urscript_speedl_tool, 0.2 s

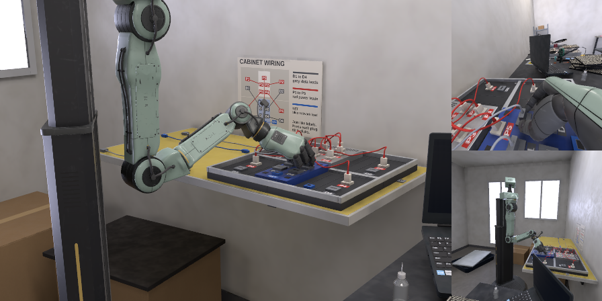R 237 460 1672, 48 73 49, 71 0 -70, 9, tips 18 38 148, 21 79 151, 9 54 75, -13 52 68. Base. Camera 531, -1 24 97, 100 2 0

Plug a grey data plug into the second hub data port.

speedl(in_tool([-0.001, -0.001, -0.009, 0.00, 0.00, 0.00]), a=5)
rq_move(233)
set_thumb([-0.001, -0.012, 0.001])
set_index([-0.001, 0.006, -0.003])
set_middle([0.000, 0.000, 0.000])
set_ring([0.000, 0.000, 0.000])
set_base([0.000, 0.000, 0.00])
